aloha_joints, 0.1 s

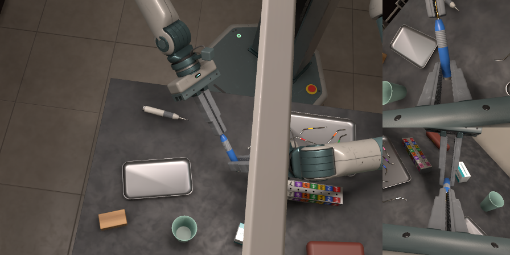R joints 111 12 -125 101 -94 2 -173, 622 180 171, 19 80 -57, 97 -8 21, 4. L joints 54 53 -43 98 -84 79 -64, 642 265 116, 17 -60 -78, -96 7 -26, 17. Torso joints 648. Camera 1095 429 1326, -34 -24 -91, -66 75 5
[0.946, 0.925, -0.747, 1.710, -1.470, 1.375, -1.119, 0.13, 1.929, 0.209, -2.188, 1.759, -1.642, 0.042, -3.025, 0.03, 0.648]

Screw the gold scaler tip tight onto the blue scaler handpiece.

[0.946, 0.926, -0.746, 1.710, -1.469, 1.375, -1.119, 0.00, 1.948, 0.196, -2.214, 1.757, -1.599, 0.018, -3.042, 0.00, 0.648]
